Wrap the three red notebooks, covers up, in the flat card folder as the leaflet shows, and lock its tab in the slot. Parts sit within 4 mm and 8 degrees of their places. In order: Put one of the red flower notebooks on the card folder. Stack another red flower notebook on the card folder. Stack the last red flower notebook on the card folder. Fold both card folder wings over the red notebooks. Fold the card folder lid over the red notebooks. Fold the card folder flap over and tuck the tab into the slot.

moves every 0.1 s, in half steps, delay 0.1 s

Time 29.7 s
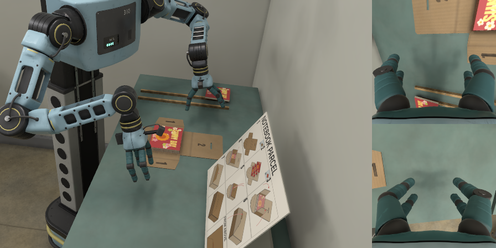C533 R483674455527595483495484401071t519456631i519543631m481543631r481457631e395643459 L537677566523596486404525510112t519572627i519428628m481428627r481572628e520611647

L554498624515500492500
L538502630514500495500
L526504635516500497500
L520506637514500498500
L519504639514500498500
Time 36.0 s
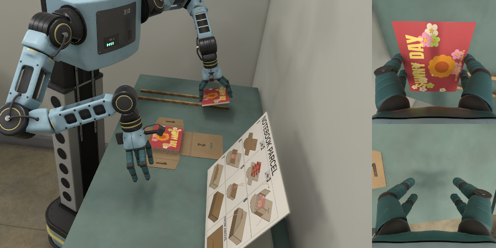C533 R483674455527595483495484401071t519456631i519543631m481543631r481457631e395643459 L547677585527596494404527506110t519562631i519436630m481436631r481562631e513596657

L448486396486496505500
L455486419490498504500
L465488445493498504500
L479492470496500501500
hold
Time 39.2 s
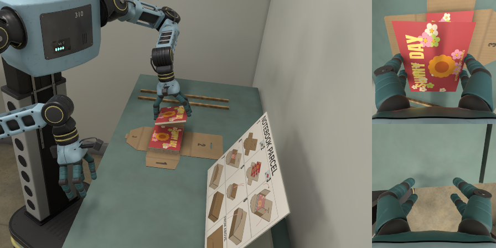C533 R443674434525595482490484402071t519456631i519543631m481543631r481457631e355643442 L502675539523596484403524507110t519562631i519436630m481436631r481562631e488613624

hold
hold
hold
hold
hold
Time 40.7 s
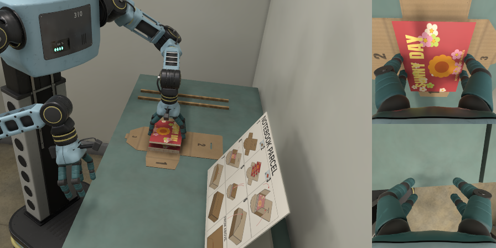C533 R442674434526595482490484402071t519456631i519543631m481543631r481457631e354643442 L499691531501600500400501508110t519562631i519436630m481436631r481562631e491628606

Lt500495501i500508502m500507502r500492502
L499504501t500501500i500499500m500499500r500501500
Lt500503500i500497500m500497500r500503500
Lt500505499i500496499m500496498r500505499
Lt500508497i500494498m500494497r500508497
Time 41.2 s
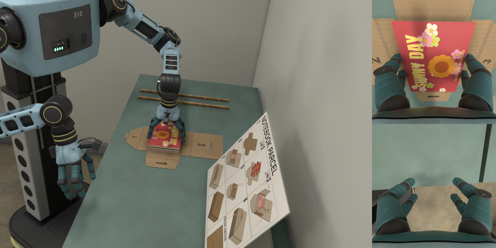C533 R442674434526595482490484402071t519456631i519543631m481543631r481457631e354643442 L498694530500600500400500508112t519565631i519433630m481433630r481565630e490629606

Lt500505498i500496498m500496498r500506498
Li500498499
Lm500500501r500501500
Lm500501500
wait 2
R508500512501500499500e508496491 L500490500
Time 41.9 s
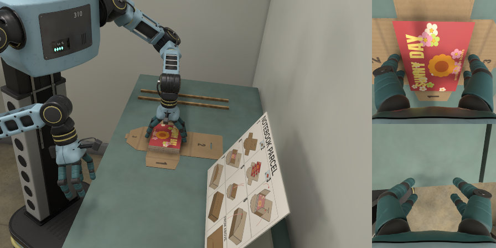C533 R442674434526595482490484402071t519456631i519543631m481543631r481457631e354643442 L498694530500600500400500508112t519571629i519429628m481429628r481571629e490629606

R518502524503500497500e518494487 L500478503499498499500t500493503i500505503m500504503r500493503
R540504548504498496500e535496485 L501464504497494497500m500508503
R558508569507498493500e553506493 L504458507493488493500t500489502i500510503m500510503r500488502
R573510585509498492500e570512497 L508460515488478489500t500488500i500513501m500511501r500488500
R581510594510498491500e578514503 L510468520484470485500t500489500i500512500m500513500r500488500
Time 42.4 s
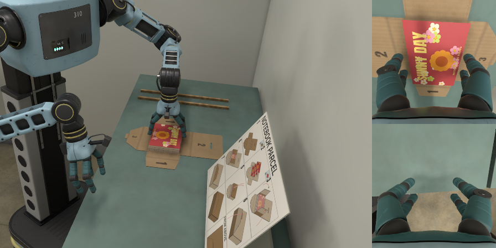C533 R449675442528595485490487401071t519456631i519543631m481543631r481457631e359643440 L499688531503600498400503503109t519561631i519436631m481437631r481562631e491627607

R585510599510498491500e586510504 L513472523481464482500t500489500i500511500m500512500r500489500
R586510603512498489500e589510512 L513476523480462480500t500489500i500511500m500512500r500488500
R587510602512498489500e590506514 L514478525480460480500t500496500i500511500m500505500r500495500
R586510600512496492500e590508527 L513480526480460483500t500496500i500504500m500505500r500496500
R585510599513496494500e590500527 L515482529484458488500t500497500i500504500m500504500r500496500
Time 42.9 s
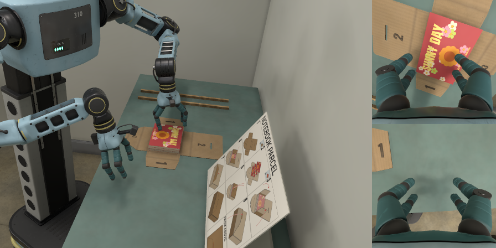C533 R468678463533594492491495401071t519456631i519543631m481543631r481457631e377645442 L502683535518597487404514475077t519547631i519453631m481452631r481548631e488622618

R579510595514496495500e587496529 L517486531488456495500t500498500
R571508584520496501500 L518488532490452501500t500492500i500512500m500512500r500487500
R561506569525496507500 L518492532490452504500t500497500i500504500m500505500r500496500
R549506553533494513500 L516494534491452505500t500501500i500499500m500499500r500501500
R541504544537494518500 L516496536493452504500
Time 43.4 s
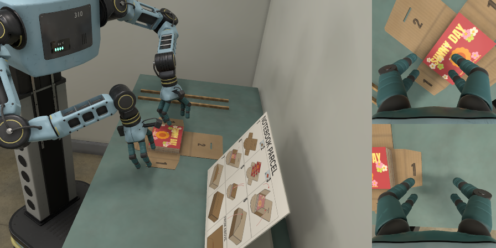C533 R483681481532595505493507400071t519456631i519543631m481543631r481457631e395645448 L506680542525596485418513444064t519541631i519460632m481461631r481539631e486615625

R535504539540494521500 L516498536493452504500
R535502536541494522500 L516502539493452504500
R535502536541492522500 L516506539491452505500
R533502535538492522500 L513506539490454506500
R529508533536494519500 L505506539485460510500
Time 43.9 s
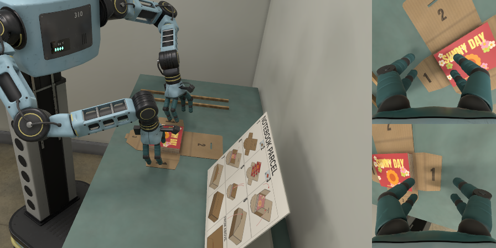C533 R491682489515593533494534406071t519456631i519543631m481543631r481456631e407642455 L510681550526596488443506418072t519544631i519456632m481456631r481543631e485609629

R525516531530494516500 L495504539481464517500
R517528525521496511500 L485502537476470524500
R509538519514498506500 L478500536471476528500
R502536511 L475500535468478531500
R498528507 L474500534468478531500
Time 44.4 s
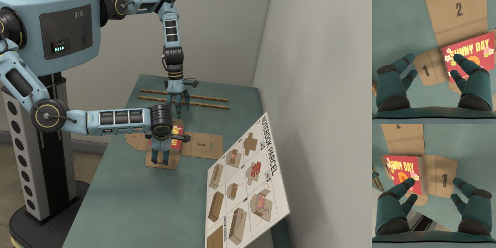C533 R496687495504587550493550413071t519456631i519543631m481543631r481456631e417638461 L508682558515596478464485408072t519544631i519456632m481456631r481543631e482595634

R498516504 L475500535468478531500
L475502535467478529500
L477506534469480528500
L480512529472482525500
L486524518479486519500
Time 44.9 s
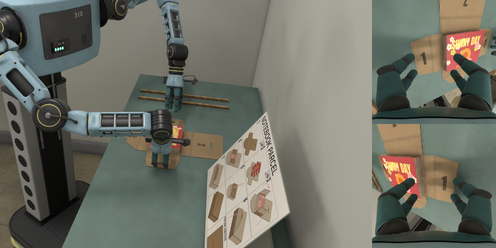C533 R496690496504586550493550414071t519456631i519543631m481543631r481456631e417638463 L503683565499590457485458411072t519544631i519456632m481456631r481543631e478579636

L491536508487490512500
L493538498
L496530496
L496518496
hold
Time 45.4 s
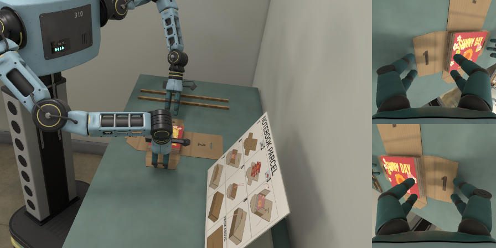C533 R496690496504587550493550414071t519456631i519543631m481543631r481456631e417638463 L502689566496586450493450414072t519544631i519456632m481456631r481543631e479584637

hold
hold
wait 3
R496498498 L496498498
hold
hold
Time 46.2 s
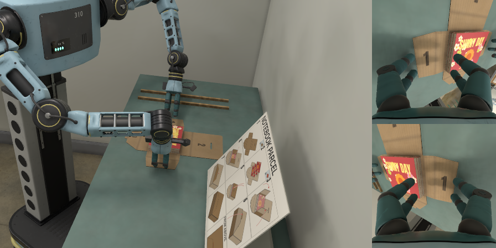C533 R496690496504587550493550414071t519456631i519543631m481543631r481456631e417638463 L501690565496587450493450414072t519544631i519456632m481456631r481543631e479585636

hold
R497500500
R497504500 L499502499
R497508500 L497508497
R497510500 L497510497
R497510500 L497510497
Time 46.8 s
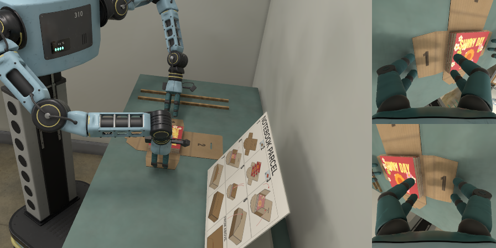C533 R496691496504586550493550414071t519456631i519543631m481543631r481456631e417638463 L501691565496587450493450414072t519544631i519456632m481456631r481543631e479585636

R497508500 L499508499
R497508500 L497508500
R497498500 L497498500
hold
hold
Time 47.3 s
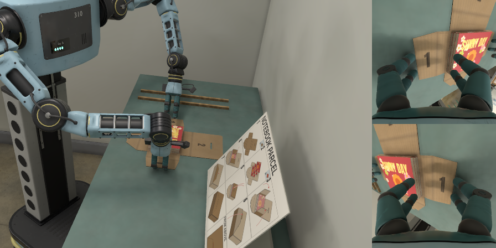C533 R496692496504587550493550414071t519456631i519543631m481543631r481456631e417638463 L501692565496587450493450414071t519544631i519457631m481457631r481543631e479587636

hold
Li500499499
hold
hold
R500500503 L498502494
R501502507 L498504491
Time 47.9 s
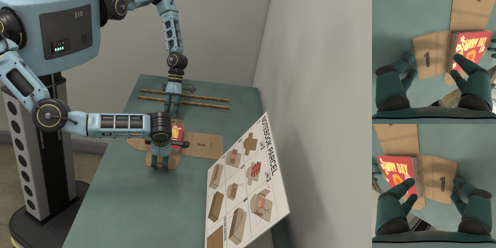C533 R496692496504587550493550414071t519456631i519543631m481543631r481456631e417638463 L501692565496587450493450414072t519544631i519456631m481456631r481543631e479586636

R501502513 L497504487
R499502514 L497502484499500499500i500500501
R499500511 L498502486
R499500508500500500500
R500494506 L498494494
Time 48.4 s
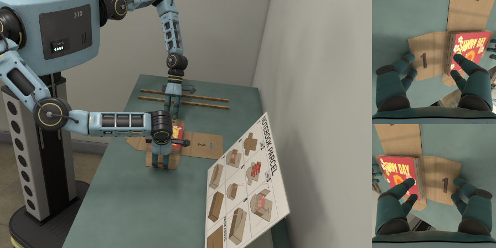C533 R496692498504587549493550413072t519456631i519545631m481545631r481456631e418638464 L501692563496587451493450413072t519544631i519456631m481456631r481543631e480588636

R500484506 L496484493i500501500
R498476507 L496476493
R497472508i500498500m500497500 L496472493
R496470511i500497501 L496472490m500502500
R498472513 L495472486i500503500
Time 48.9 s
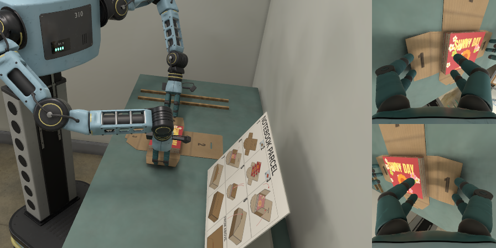C533 R496689499504587549493549413074t519456631i519546631m481546631r481456631e418638463 L501689562496587450493450414074t519544631i519454631m481454631r481543631e479585636

R499474517i500495501m500495501 L497474481i500505501m500504500
R499476520i500494500m500494501 L497474479m500505500
R500476524i500493500m500492501 L496478474i500507501
R500480527i500491500 L497480473i500509501m500508501
R499486523i500491500m500490501 L496486477i500510501
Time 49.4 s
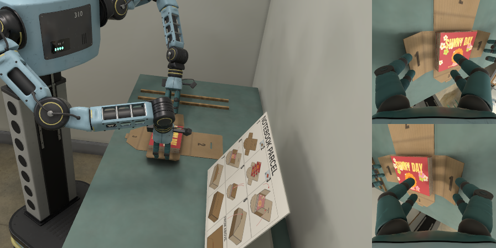C533 R496683502504587549493549413074t519456631i519547631m481547631r481456631e418637463 L501683559496587451493451413076t519544631i519452631m481452631r481543631e479583636

R499494511i500492500 L498494489i500510500
R495500486i500492500m500491500 L501500513i500511500m500500499
R490504461i500501500 L506504537i500512500m500498500
R475516450i500504500m500492500 L520514547
R462526454m500501500 L530524543i500499500m500498500
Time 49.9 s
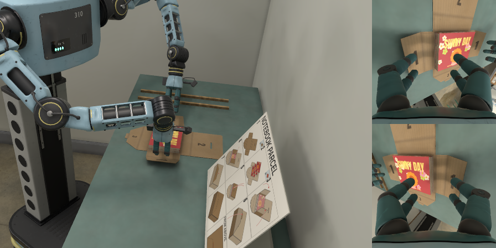C533 R496682500504587549493549413067t519456631i519540631m481539631r481456631e418637463 L502683561496587450493450414067t519544631i519461631m481458631r481543631e479581636

R466524471m500505500 L525522528i500495500
R480514486 L513514515i500494500
Ri500501500m500504500
R496500498
L499500501
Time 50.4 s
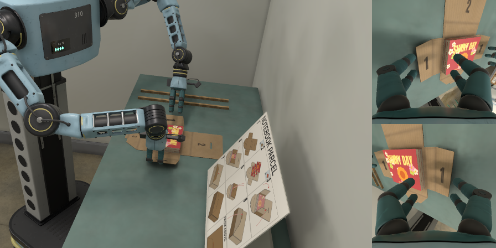C533 R492686495504587550493550414071t519456631i519543631m481543631r481456631e413640459 L506686566496586450493450414071t519544631i519457631m481456631r481543631e478583637

Li500499500
hold
R492506499e495508507 L504506499
R479522503 L516522497
R470532505 L524532494
R473532508 L520530493
R484522509 L510520491
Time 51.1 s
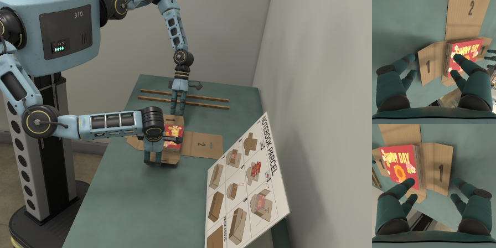C533 R489689496504587550493550414071t519456631i519543631m481543631r481456631e410642459 L508689565496586450493450414071t519544631i519457631m481456631r481543631e479587636

R492510512 L504508489
R496498514 L499496487
R499484517 L495484483
R499476520 L494476478
R499470523 L496470474
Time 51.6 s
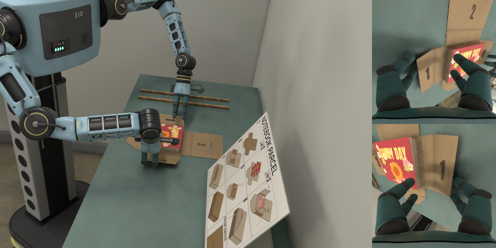C533 R487691498504587550493550414071t519456631i519543631m481543631r481456631e409643460 L510691563496586450493450414071t519544631i519457631m481456631r481543631e480590636

R500470527 L496470471
R501474531 L496474469
R501484534 L495482464
R499496535 L494496463m500501500
R501508534 L494510466
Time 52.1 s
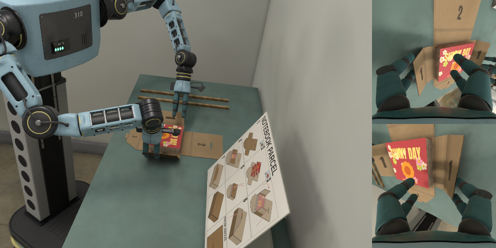C533 R488686504504587549493550413072t519456631i519544631m481544631r481456631e411643461 L510686557496587450493450414072t519544631i519456631m481456631r481543631e480590636

R500522527 L496522471
R499528523 L496528477
R499522520i500498501m500498500 L496522480i500502500
R499510520501500499500 L494508481m500502501
R500496518m500497500 L495494483497500500500m500503501
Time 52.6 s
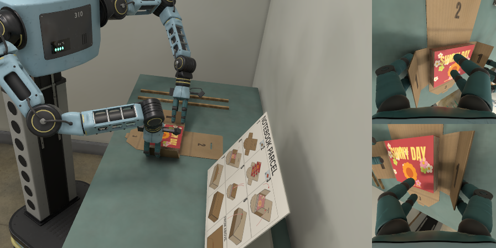C533 R488690510504587549493550413073t519456631i519546631m481546631r481456631e412644464 L509690551496587450493450414073t519544631i519455631m481454631r481543631e482598634

R499486520504500499500i500495500 L496484480494500500500m500504501
R499480523507500499500i500494500m500496500 L496480477494500500500i500504500m500505500
R500478524507500499500 L496478474493500501500
R500474524507500499500i500494500m500496500e503502516 L496474474493500501500m500505500
R500470521507500499500i500494500 L494470478m500505500
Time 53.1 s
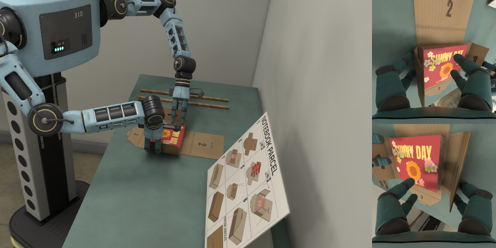C533 R488687514504586552493552415073t519456631i519545631m481544631r481456631e412644466 L509687547496585448493448415072t519544631i519456631m481455631r481543631e482599634

R499462514 L497462487
R497458508m500501500 L496458493497500500500i500500501
R498458510504500499500 L496456490496500501500i500499500
R498462515 L495462483
R500472524 L496472474497500500500i500499500
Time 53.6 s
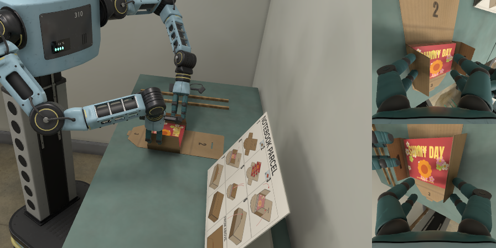C533 R489680517505584554493555416070t519456631i519542631m481542631r481456631e413643467 L508680544496584445493445417070t519544631i519457631m481458631r481543631e482596634

R501484531503500500500i500498500 L495484467497500500500m500501500
R502496536504498499500 L495498464496500498500
R501506534i500499501 L495506464
R500514530 L495514467497500500500m500499500
R498520525i500500501 L495520473
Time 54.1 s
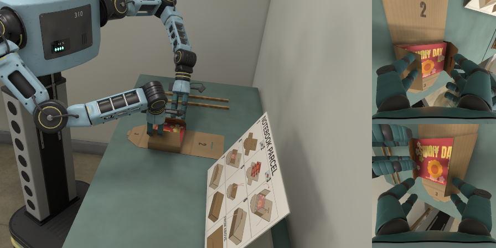C533 R489677523504582556494557418069t519456631i519542631m481543631r481456631e415643469 L508677538496582443493443418072t519544631i519456631m481458631r481543631e483599633

R499524520i500501500 L496522480
R496522517494502500500i500502500 L495520486
R491520516482502500500
R485516519470502497500i500503500
R482516519462502493500i500504499
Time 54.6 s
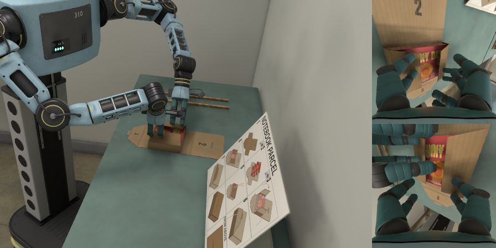C533 R489681528505584554493554416068t519456631i519541632m481543631r481456631e415643472 L508681534495582443493443418072t519544631i519456631m481457631r481543631e484606631

R481516517461502489500e502502514 Lm500500501
R481516514461502486500e501502510
R481518512463502482500i500501500m500501500e503498500 Lm500499500
R480518510464504481500i500500501e505492488
R480520507466506477500e508488482
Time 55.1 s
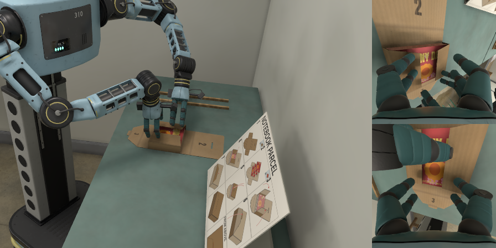C533 R486685531512595528495529404072t519456631i519544631m481543631r481456631e416643474 L507681534495582443493443418072t519544631i519456631m481457632r481543631e484606631

R481522506467506475500e511486482
R483522505470506473500e514484485
R484522506470508473500e516482491 Lm500498500
R486518505476506476500e516484497
Re510488499 Lm500499500
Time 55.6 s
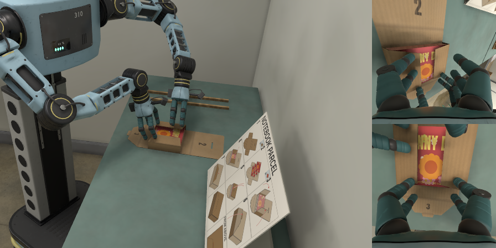C533 R483690532531595503494505400071t519456631i519544632m481543631r481456631e418640470 L507681534495582443493443418072t519544631i519456631m481457631r481543631e484606630

R494506500495502494500i500500499
R497502500
hold
hold
hold
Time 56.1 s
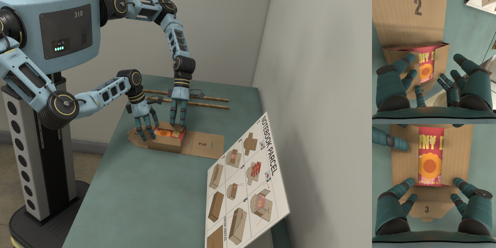C533 R483691532538592496492499400072t519456631i519544631m481543631r481456631e419638470 L507681534495582443493443418072t519544631i519456631m481456631r481543631e484606630

L499504499
L499510499
Ri500499501 L497514500
L497514500
R500500506501502501500 L497510500
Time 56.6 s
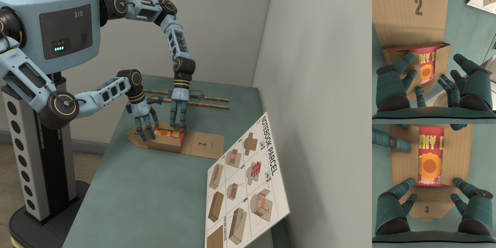C533 R483691532538593496492499400072t519456631i519544631m481543631r481456631e419638470 L508683534495582443493443418072t519544631i519456631m481456631r481543631e484607630

R502500511501504501500e512492511
R503500516501506499500e516486512
R503500516501506499500i500498500e519484512
R503498516501506499500e518484514
R505498514501506501500i500497500e516486515 Li500499500
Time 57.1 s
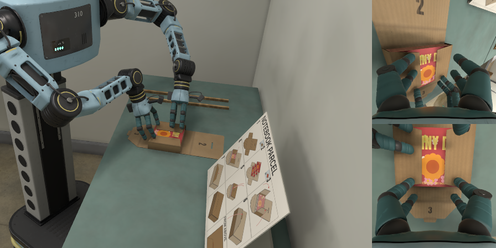C533 R483691534538593495489499401073t519456631i519545631m481543631r481456631e421637472 L507684534495582443493443418071t519544631i519457631m481457631r481543631e484607630

Re512490511
hold
R499500501
Li500498500
hold
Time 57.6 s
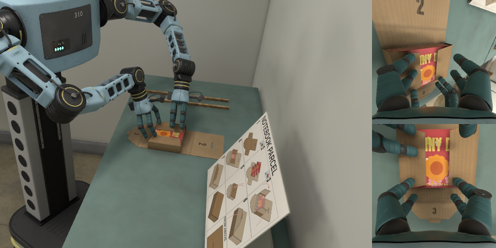C533 R484691536537593495487500401071t519456631i519544631m481543631r481456631e424635474 L507684534495582443493443418071t519544631i519457631m481457631r481543631e484608630

hold
R497502500500500494500 L501494507500502500500
R496506501499500490500e503494495 L502488517501506499500
R496508501499500487500 L504484531504508499500
R494510500498500486500e508488491 L503488546507508499500
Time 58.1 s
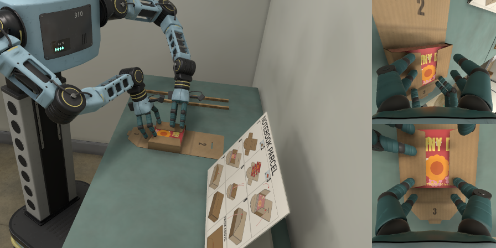C533 R484691536539592495487500401071t519456631i519543631m481543631r481456631e423635473 L508683535495582443492443418071t519544631i519457631m481457631r481543631e484606630

R497508500498500489500e507488493 L504500555510506499500
R497508500498500491500e509488495 L505514560510504499500i500501500
R499508499e507492499 L504530547510502499500
L501540528
R499506499i500500501 L498542510
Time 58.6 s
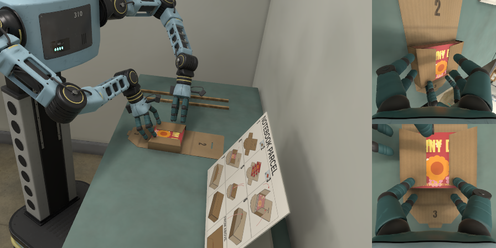C533 R484692536547588494486500401070t519457631i519543631m481543631r481456631e425633471 L509684546493586449488448415072t519544631i519456631m481456631r481543631e483599633

L497536497
L496524493
Rt499499501 L498514491
R500506503i500500499 L498506494
R500506506e508490509
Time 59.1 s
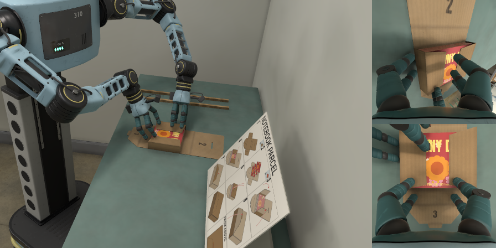C533 R484692536547588494486500401070t519457631i519543632m481543631r481456631e425632471 L509691546493586450488449415072t519544631i519456631m481456631r481543631e483604632

R501506510
R502506511
hold
R500508506t499495500
Rt499494500i500500501
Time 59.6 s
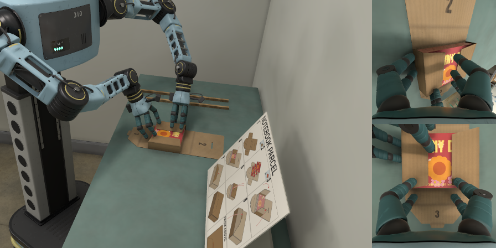C533 R484692537547588494486501401068t519460631i519544631m481543631r481456631e426631472 L509692546493586450488449415072t519544631i519456631m481456631r481543631e483605632

Rt499493500
Rt499493500
Rt499493499
Rt499493499
hold
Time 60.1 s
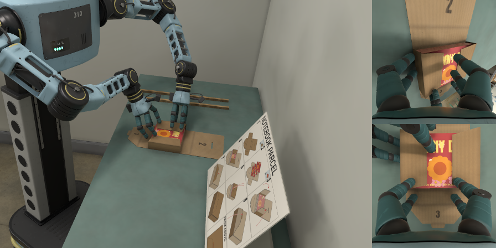C533 R484692538547588494486501401071t519456631i519544631m481543631r481456631e426631473 L509692546493586450488449415072t519544631i519456631m481456631r481543631e483605632

hold
Rt499498501
Rt499500501
Rt499501501
R497506500t500505501i500495500m500495501r500505500 L497496500501500499500
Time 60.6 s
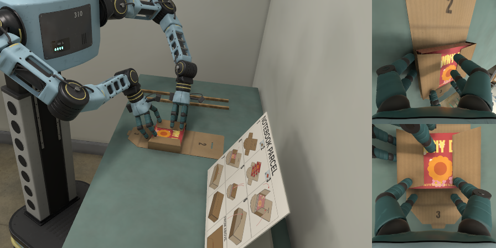C533 R484692538547588494486501401076t519452631i519544631m481543631r481456631e426631473 L509692546493586450488449415072t519544631i519456631m481456631r481543631e483605632

R497504500t500510501i500488500m500487500r500512500 L500484506504500499500
R497502497t500515500i500481498m500481498r500519498 L499472508510500499500
R499500496i500486499m500488499r500513499 L501462501520500498500
R499498496t499506500i500497500m500498500r500502500 L499458487531500496500
R499496496t499492500i500515500m500515501r500485500 L498462467540500494500
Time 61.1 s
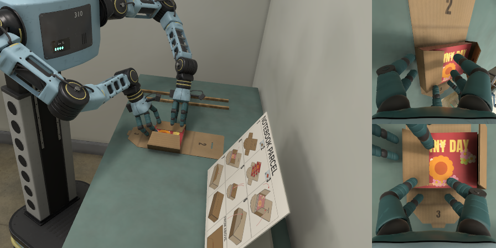C533 R484692538547588494486501401049t519464631i519529631m481528630r481471630e426631473 L509688547494589455488454412072t519544631i519456631m481456631r481543631e483603632

R497494497t500489501r500484501 L495470449544500493500
Rt500489500i500512500m500512500r500488500 L493482429547500493500
Rt500492500 L491492414549500492500
Rt500495499 L489500403549500492500
L485504399549500492500
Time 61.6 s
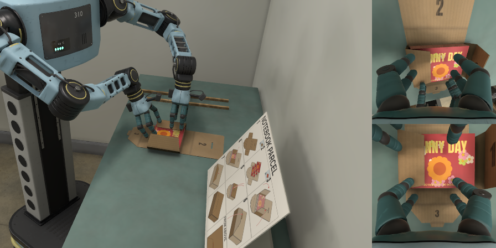C533 R484691537546588494486500401073t519454631i519543631m481543631r481457631e427631473 L508683537497599484486483402071t519544631i519457631m481456631r481543631e490618619

Rt500499499 L483510403547500490500
Rt500501500 L484516415545500490500
Rt500502500 L486526443539500492500
Rt499503501 L491530468529500493500
Rt499503501 L495526491520500496500
